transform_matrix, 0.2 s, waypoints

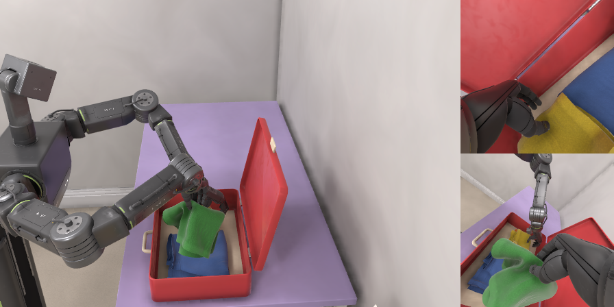R 528 -148 292, 0 0 -100, 17 99 0, 4, tips 13 34 103, 13 51 106, 3 50 106, -11 44 103, -24 44 92. L 599 96 65, -3 0 -100, -100 -5 3, 31, tips 12 -17 105, 17 -61 106, 3 -61 105, -11 -61 102, -23 -62 92. Base. Camera 589 -1232 1097, 4 86 -51, 100 -5 0
right matrix: -0.986 0.165 0.000 0.528 0.165 0.986 0.000 -0.148 0.000 0.000 -1.000 0.292; gripper: 0.004; thumb: 0.013 0.034 0.103; index: 0.013 0.051 0.106; middle: 0.003 0.050 0.106; ring: -0.011 0.044 0.103; little: -0.024 0.044 0.092
left matrix: 0.050 -0.998 -0.032 0.599 -0.999 -0.050 -0.003 0.096 0.002 0.032 -0.999 0.065; gripper: 0.031; thumb: 0.012 -0.017 0.105; index: 0.017 -0.061 0.106; middle: 0.003 -0.061 0.105; ring: -0.011 -0.061 0.102; little: -0.023 -0.062 0.092
base: 0.000 0.000 0.000

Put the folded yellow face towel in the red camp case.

right matrix: -0.986 0.167 0.000 0.528 0.167 0.986 0.000 -0.148 0.000 0.000 -1.000 0.292; gripper: 0.000; thumb: 0.017 0.059 0.089; index: 0.016 0.032 0.097; middle: 0.004 0.039 0.101; ring: -0.010 0.042 0.102
left matrix: 0.051 -0.998 -0.036 0.609 -0.999 -0.051 0.000 0.096 -0.002 0.036 -0.999 0.077; middle: 0.004 -0.062 0.105
